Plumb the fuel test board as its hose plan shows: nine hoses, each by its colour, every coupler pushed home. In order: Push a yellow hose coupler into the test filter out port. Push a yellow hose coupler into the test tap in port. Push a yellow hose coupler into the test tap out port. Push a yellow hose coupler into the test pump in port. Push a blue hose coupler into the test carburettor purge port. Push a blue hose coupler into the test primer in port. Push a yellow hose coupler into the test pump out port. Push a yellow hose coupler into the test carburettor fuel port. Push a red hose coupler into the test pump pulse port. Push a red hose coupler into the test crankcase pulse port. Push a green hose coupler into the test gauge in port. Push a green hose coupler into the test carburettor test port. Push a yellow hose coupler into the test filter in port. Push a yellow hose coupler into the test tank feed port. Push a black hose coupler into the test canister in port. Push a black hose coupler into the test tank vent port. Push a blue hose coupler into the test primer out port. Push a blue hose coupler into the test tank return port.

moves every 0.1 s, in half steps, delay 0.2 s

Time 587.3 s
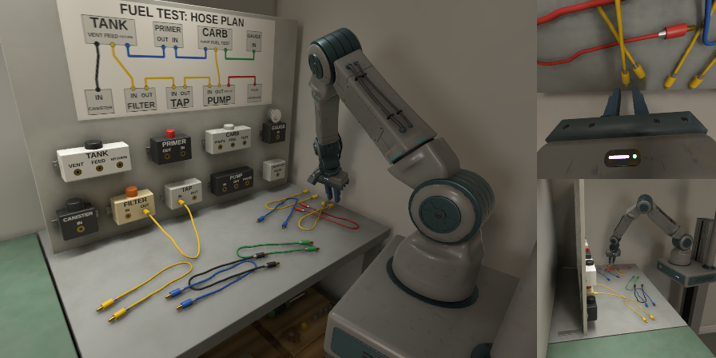C522 R565622508526593527428500569021e537501435

R503510505498502501500
R502510504
R502510504
R500510500
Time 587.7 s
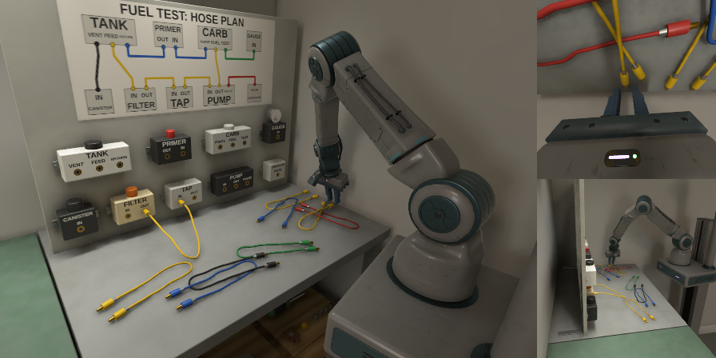C522 R566624509526593526428500570021e538503437

R500510500
R500510500
R500512500
R499512498
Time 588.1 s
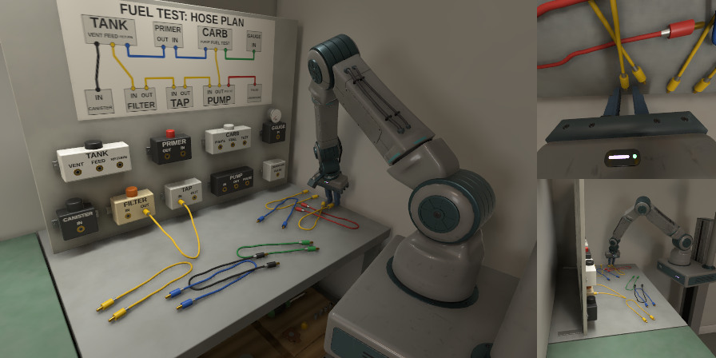C522 R566626509526593526428500570021e538504438

R499512498
R500500500
hold
hold
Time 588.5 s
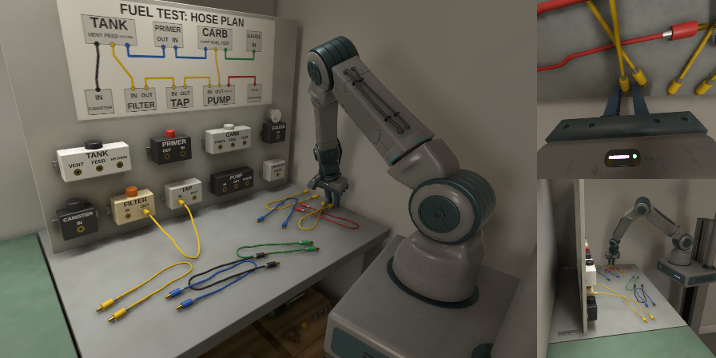C522 R566627509526593527428500570020e537505439

hold
hold
hold
hold
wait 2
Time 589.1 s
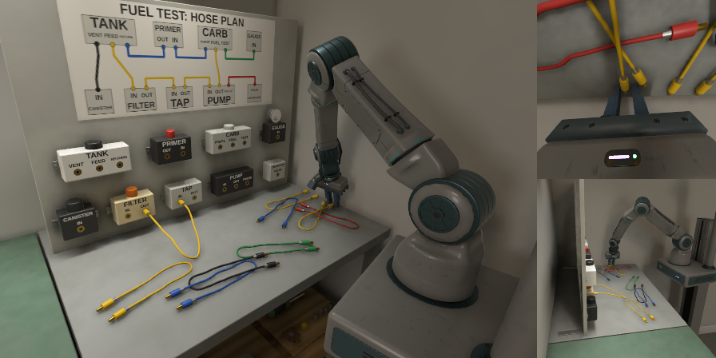C522 R566627509526593526428500570020e538505439

R499500498500500500480
R499498498
hold
hold
R504500498
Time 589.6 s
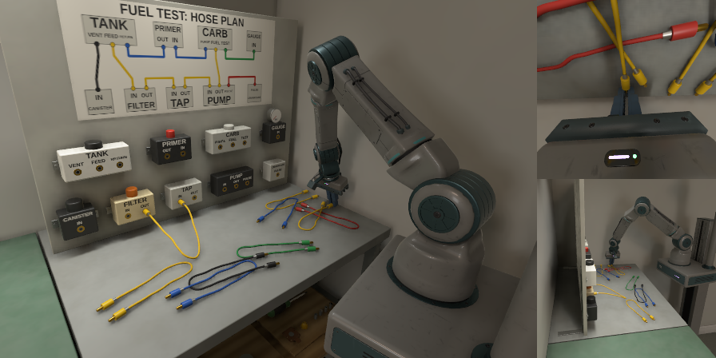C522 R566627509526593526428500570005e538505439

R510500493
R514500488
R515500486
R510500488500500500519
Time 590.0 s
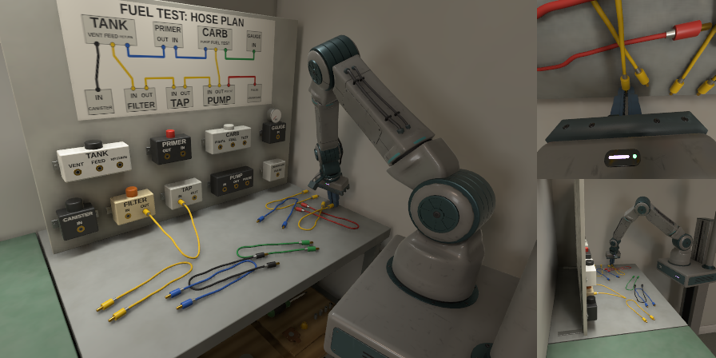C522 R567627508526593526428500570005e538504439

hold
R502498499
hold
hold
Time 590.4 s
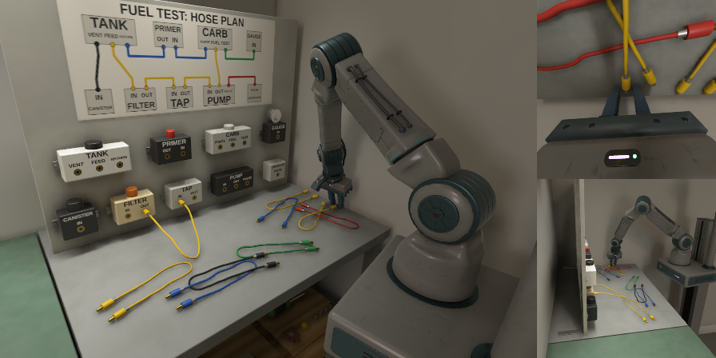C522 R569627506526593526428500570024e539503439

hold
hold
R492500493500502500500
R484500486502506499500
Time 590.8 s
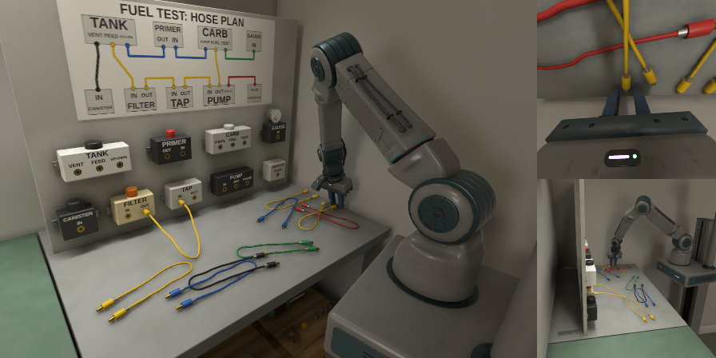C522 R569627506526593526428500570024e539503438

R477500480502508499500
R478502479500508500500
R480500483500506500500
R483500484500506500500
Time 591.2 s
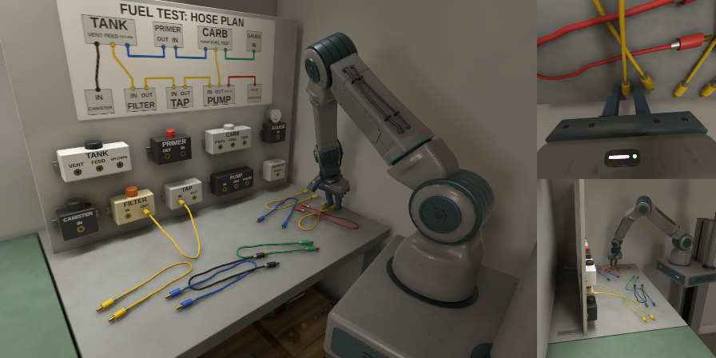C522 R566627504527593526431500572024e536503436

R486500489
hold
hold
R503500501500500500476
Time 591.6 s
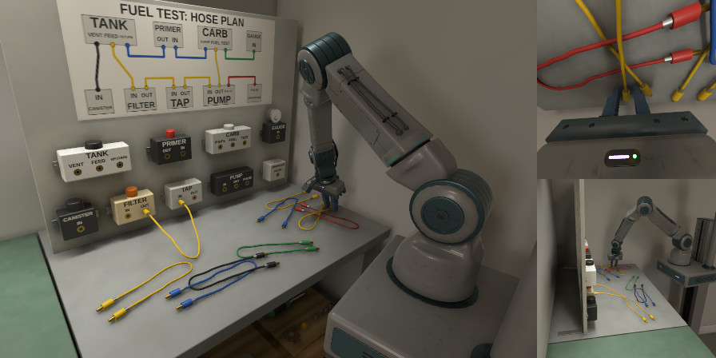C522 R563627501528593525433500575024e532504433

hold
R500500500
hold
hold
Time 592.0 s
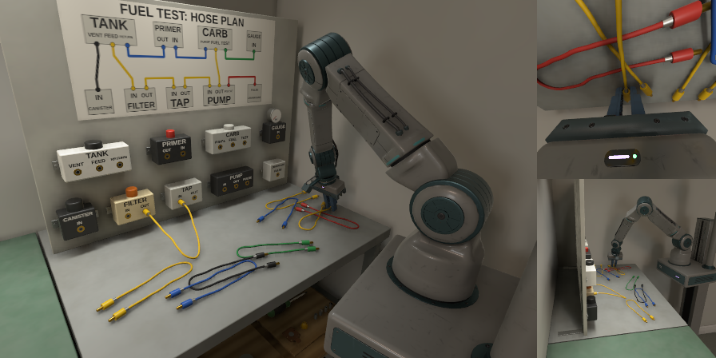C522 R563627501528593525433500575013e532504433

hold
R500496500
R500474500
R499446498
R493422495500498500500
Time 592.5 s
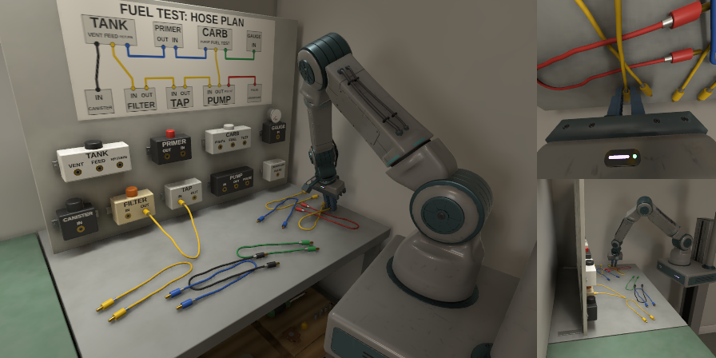C522 R563627501528593525433500575013e532504433

R486410489500494500500
R473398482500486500500
R461390477500482500500
R455384473499480498500
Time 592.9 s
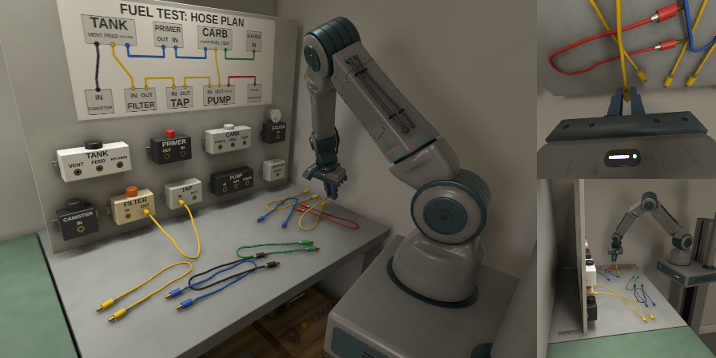C522 R561613500528593526432500573013e534495425

R454384471499478498500
R454382471500478500500
R453382470500478500500
R452382471500478500500
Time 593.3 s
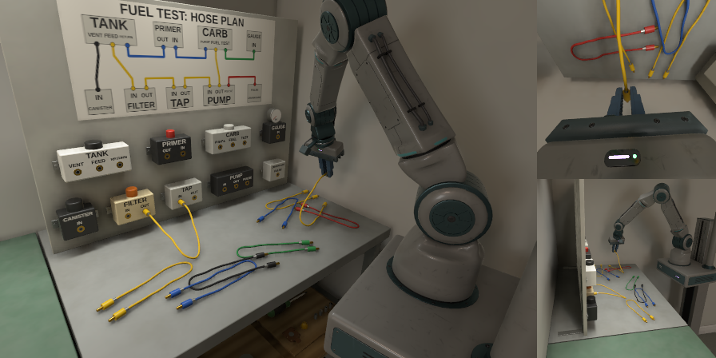C522 R553591495524592529422500563013e540482408

R453384472499478498500
R453382474499478498500
R454382471500478500500
R452382471500476500500
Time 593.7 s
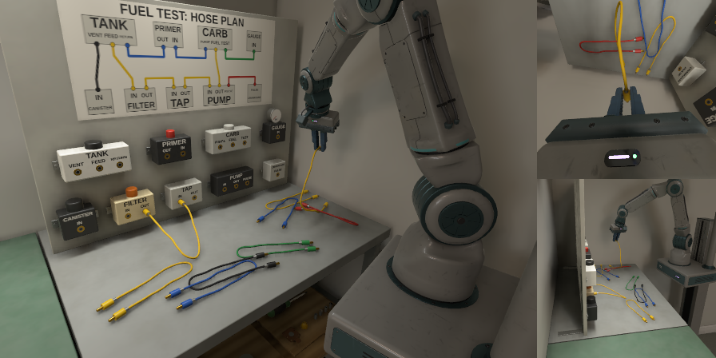C522 R543567489519592533414500550013e552473394

R452384471500476500500
R444388470500476500500
R436400467500476500500
R425442462502476499500
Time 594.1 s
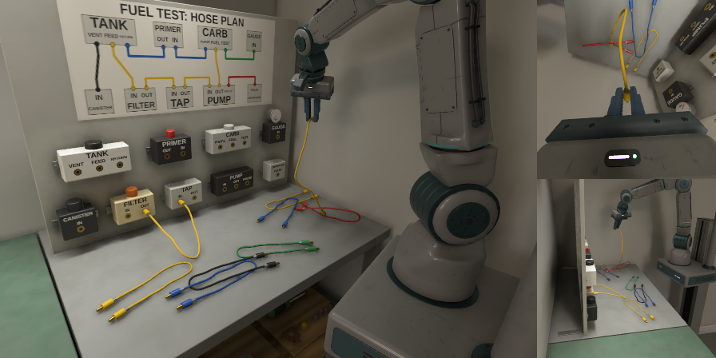C522 R534543484513592536406500535013e566467387

R415494460502476499500
R421556468502484499500
R437598478500492500500
R450618485500492500500
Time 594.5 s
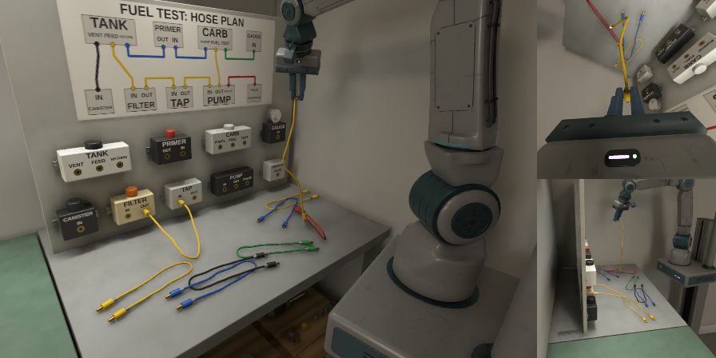C522 R520531476507592539402500519013e570466385

R451620487500488500500
R445616485503480501500
R438616484503472501500
R434612484501464502500
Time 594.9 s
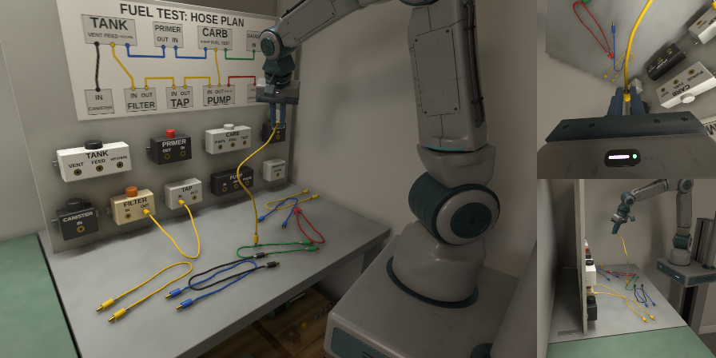C522 R508552472506592539401501512013e558469385

R432610485500458500500
R428606485501452502500
R425604484501448502500
R422602483501446502500
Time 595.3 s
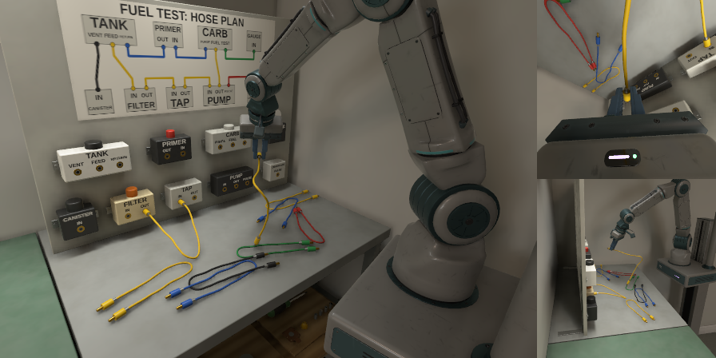C522 R496575469497592540401501490013e545475387

R423600485501446502500
R422592488501450502500
R425578493501456502500
R428560498501468502500
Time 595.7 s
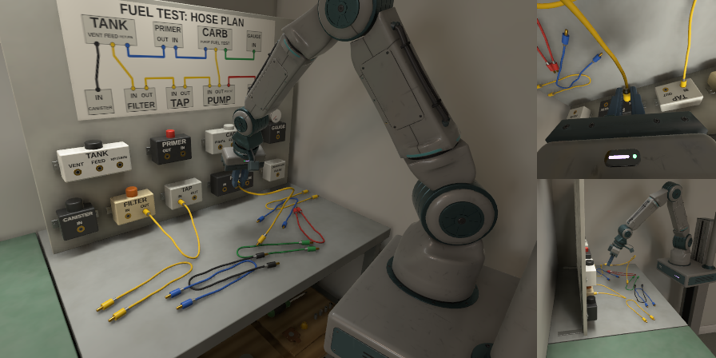C522 R481596466483591537410501456013e534482396

R432542503501478502500
R437524509500488500500
R441512512
R446506514
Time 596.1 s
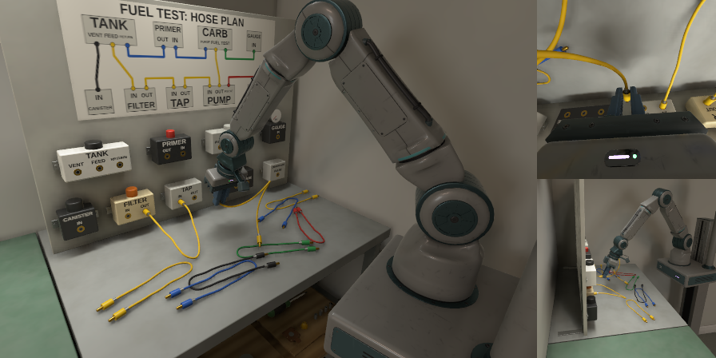C522 R466609465474591532423500436013e527491406

R452504511
R471502508
hold
hold
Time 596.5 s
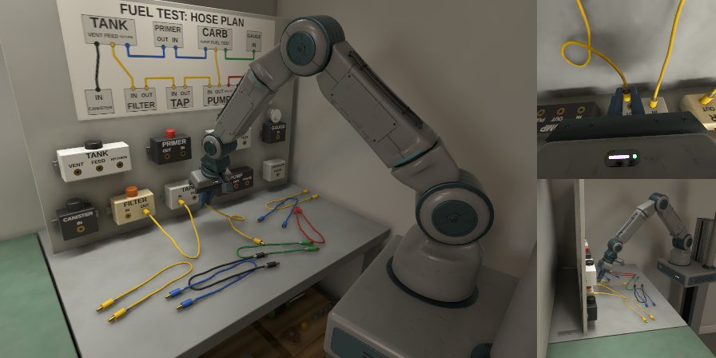C522 R455611467474591531425501434013e521497408

hold
hold
hold
R499498503
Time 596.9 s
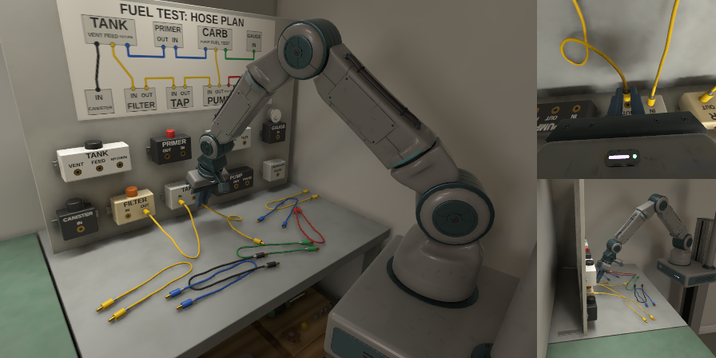C522 R454611468473591531425500434013e520498408

R495498507
R493500508
R491500509
R493500508
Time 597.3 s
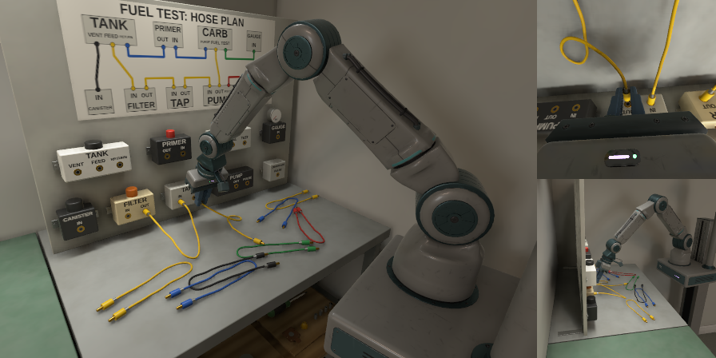C522 R453611469474591531425500434013e520498409

R494500510
R494500510
R490498512
R488500515501500502500
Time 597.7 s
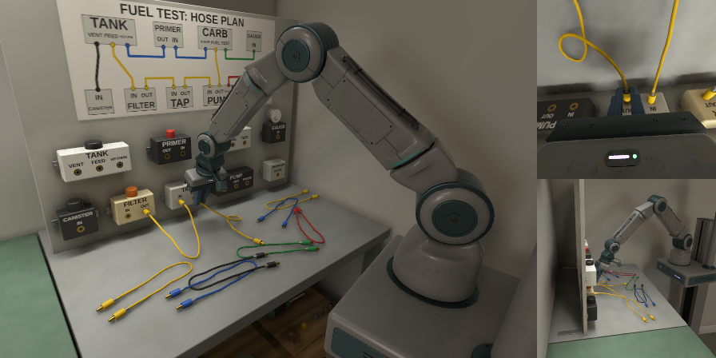C522 R452611470474591531425500434013e519499410

R488502515
R487500513
R486500516
R483500520
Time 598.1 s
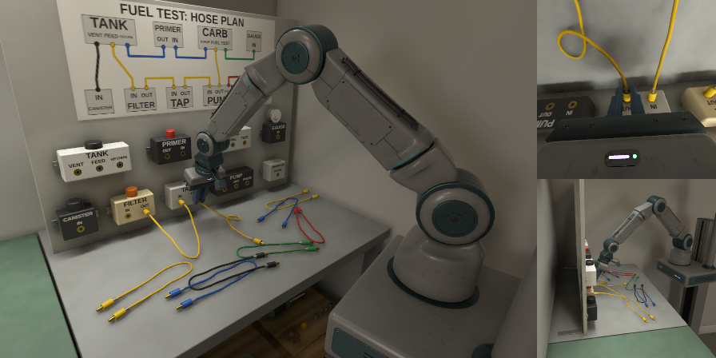C522 R451611471474592530425500434013e519500411

R481500521
R497504504500500500500
R502502499501500502500
hold
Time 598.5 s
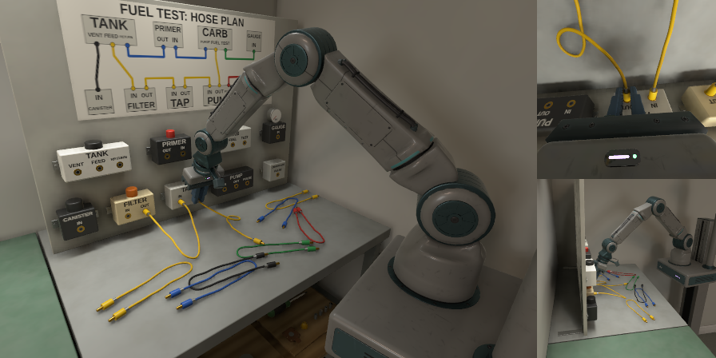C522 R450611472475592529424500434013e519502412

R502502499
hold
hold
R501500497503500501500
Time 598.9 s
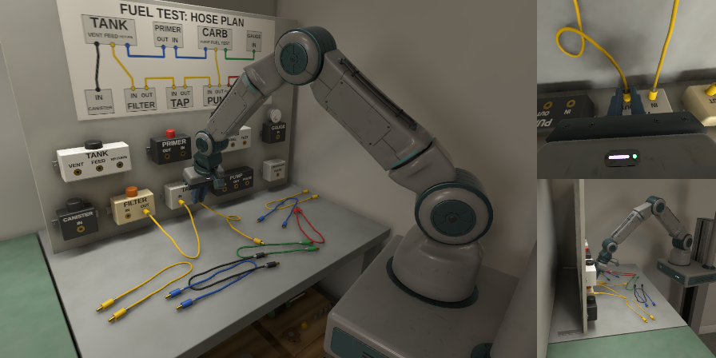C522 R450611472474592530424500434013e519501412

R503500496
R504500494
R505500493
hold
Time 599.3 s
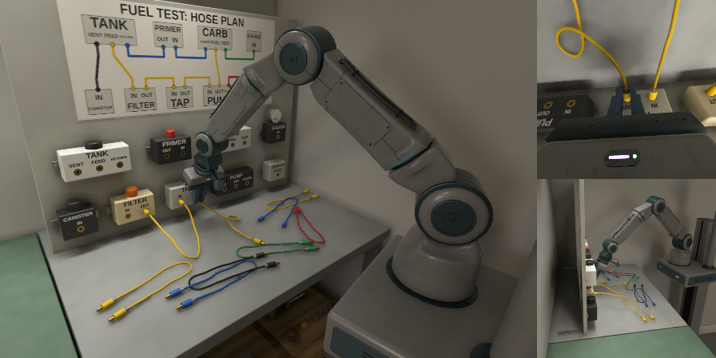C522 R450611472473591531424500434013e519501411

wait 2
R503500496
R501500497
R500500500
R497500504
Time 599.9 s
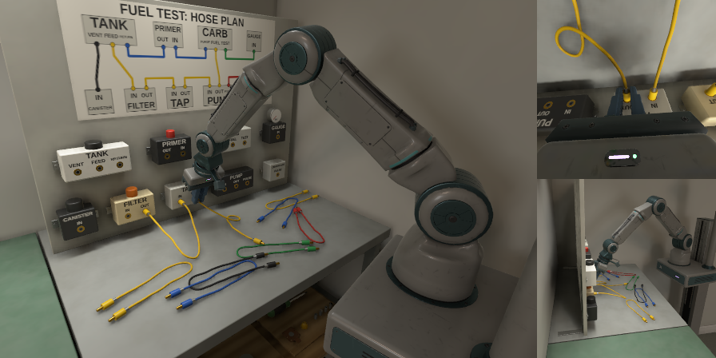C522 R451611472473591532425500434013e519501411

R496500504
R495500507
R491500509501500502500
R490500512
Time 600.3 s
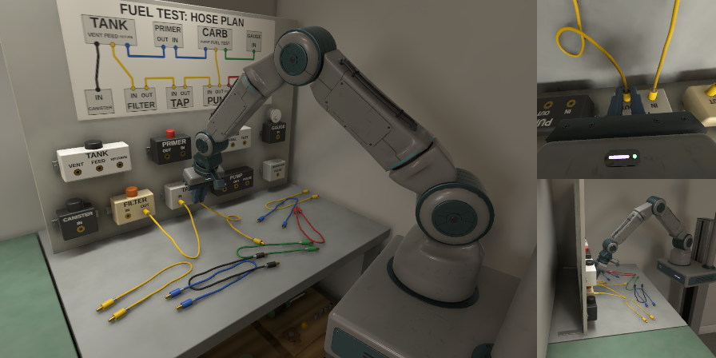C522 R451611472474591531425501434013e519501411

R488500513
R486500516
R484500517
R482500518
